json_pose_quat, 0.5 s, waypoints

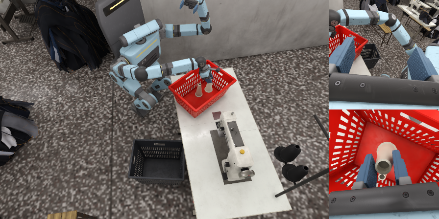R 761 -28 1005, 43 15 -89, 34 -94 0, 30. L 398 211 1309, 19 -98 -7, -98 -19 11, 94. Camera 1180 -960 2165, -38 39 -84, 79 61 -8
{"right": {"position": [0.761, -0.028, 1.005], "rotation": [0.041, -0.958, -0.168, -0.229], "gripper": 0.030}, "left": {"position": [0.398, 0.211, 1.309], "rotation": [0.462, 0.588, -0.435, 0.501], "gripper": 0.094}}

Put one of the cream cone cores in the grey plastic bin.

{"right": {"position": [0.721, -0.190, 1.111], "rotation": [0.019, -0.973, -0.081, -0.216], "gripper": 0.029}}
